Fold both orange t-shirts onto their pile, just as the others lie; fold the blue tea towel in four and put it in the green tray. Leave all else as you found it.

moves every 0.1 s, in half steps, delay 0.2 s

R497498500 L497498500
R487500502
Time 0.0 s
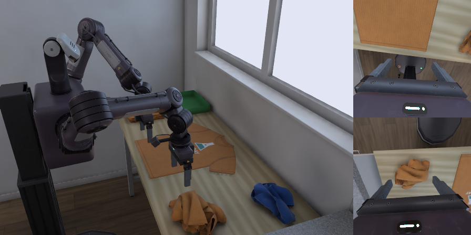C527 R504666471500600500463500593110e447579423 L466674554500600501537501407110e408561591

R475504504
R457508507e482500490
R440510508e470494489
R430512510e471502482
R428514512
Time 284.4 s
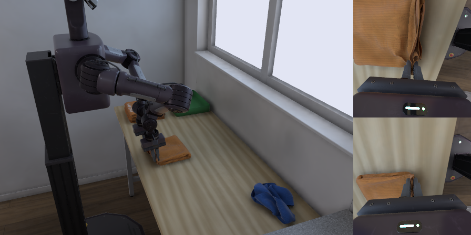C527 R476713563512599505407513465007e502606505 L461713599512599505407513464007e436614662

R513458506502500491500 L515458508504500493500
R510468504502500494500e504478501 L513468503502500494500
R506482502 L506484502
L500494500501500498500
R498500499498500499500
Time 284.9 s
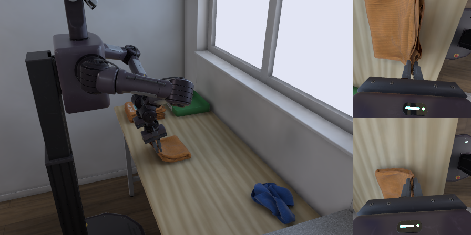C527 R479701565519598508409521465007e503599505 L465701601519598507409520465007e437609664

hold
R497500500
hold
hold
hold
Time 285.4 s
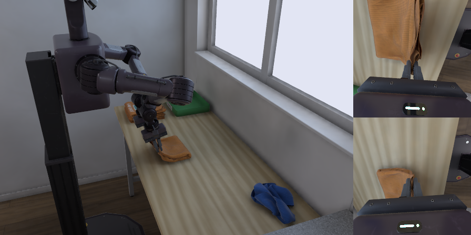C527 R479701565520598507409521465007e503599505 L465701601519598508409521465007e437609664

hold
R502488501501500498500 L502490501501500498500
R506476502503500497500 L506478502501500496500e507480501
R512464505502500494500 L513464503502500494500e517462499
R516456506502500494500 L517456505502500494500e520450499
R519454509502500494500 L519454506502500494500e518446497
R519454509502500494500 L519454506502502494500e515446495
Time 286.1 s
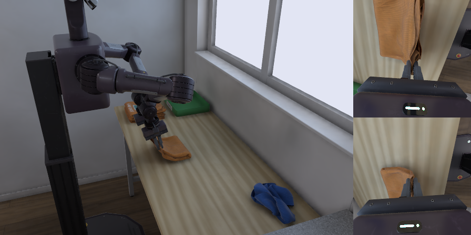C527 R481696565522597508409523465007e504596505 L467696601522597508409523465007e439604664

R519456509504500493500 L520456507502502494500e514442493
R522458509502500491500 L522456509504500493500e512444492
R522458509502500491500e502460504 L522458509504500493500e508456497
R520460510504500493500e501450508 L523462507504500493500e504460495
R517470507502500494500e500462503 L517470507502500494500e501464496
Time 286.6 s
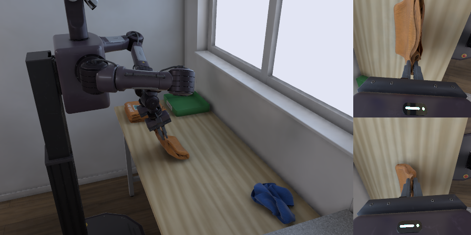C527 R487684568528596511411530466007e504589504 L473684604528596511411530466007e443589663

R513478503501500496500 L512478505501500496500e498468499
L506488502e497480500
R500494500 Le501496498
hold
L498498499
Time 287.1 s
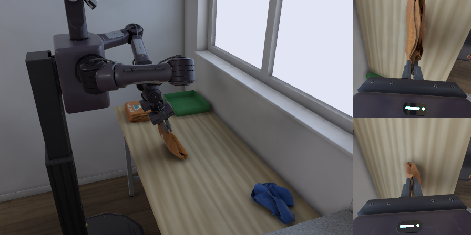C527 R491677570532594513412534466007e504581504 L478677605532594512412534467007e444580662

hold
hold
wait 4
R498492499e500494500 L498490499e499492502
R498478499e500480500 L498478499e499480502
R497464500e501468498 L497464500e499466502
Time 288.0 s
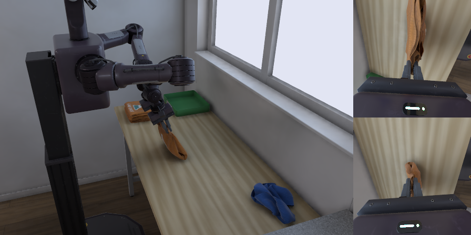C527 R491677570532594512412534466007e504580505 L478677605532594512412534467007e444580662

R497452500e500458497 L497452500e499456502
R498446499e500452497 L498446499e499452502
R498450499e500454497 L497450497e499454502
R497454500e500456500 L498454499e499456502
R497454500e500456500 L498454499e499458502
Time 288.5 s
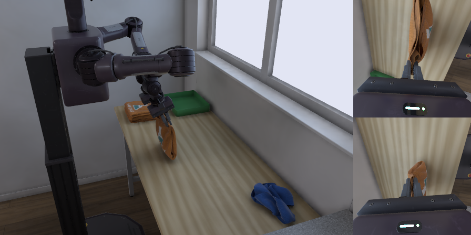C527 R492665570532594512412534466007e504568504 L478665605532594512412534467007e443568662

R498454499e500458500 L497454500e499458502
R498456499e500460497 L497458500e499458502
R497458500e500460500 L498458499e500460500
R497458500e500460500 L498458499e500460500
R498464499e500464500 L496464499e500464500
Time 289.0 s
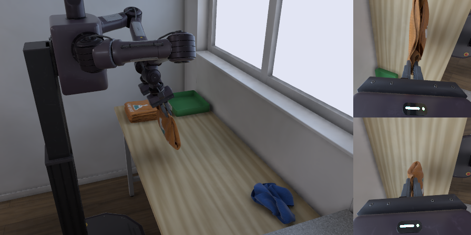C527 R492654570532594512412534466007e504559504 L478654605532594512412534467007e443558662

R498476499e500474500 L497478500e503474500
Re502490501 L498490499
hold
hold
hold
